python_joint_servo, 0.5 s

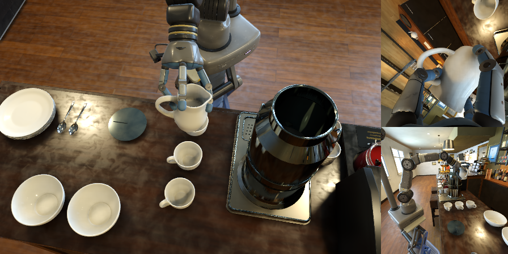R joints 48 12 74 12 40 -111, 408 -379 391, 65 -51 -56, 57 82 -9, 55, tips 0 -14 124, 69 0 123, 0 55 127, -72 0 123. Torso joints 382. Camera 729 -554 938, -42 25 -87, 57 82 -4
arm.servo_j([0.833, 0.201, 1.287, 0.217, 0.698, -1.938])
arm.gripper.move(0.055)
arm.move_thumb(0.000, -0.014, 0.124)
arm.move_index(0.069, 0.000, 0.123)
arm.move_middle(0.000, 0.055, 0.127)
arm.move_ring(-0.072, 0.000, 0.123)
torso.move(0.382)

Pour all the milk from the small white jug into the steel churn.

arm.servo_j([0.691, 0.186, 1.253, 0.002, 0.654, -1.812])
arm.gripper.move(0.041)
arm.move_thumb(0.000, 0.003, 0.114)
arm.move_middle(0.000, 0.032, 0.127)
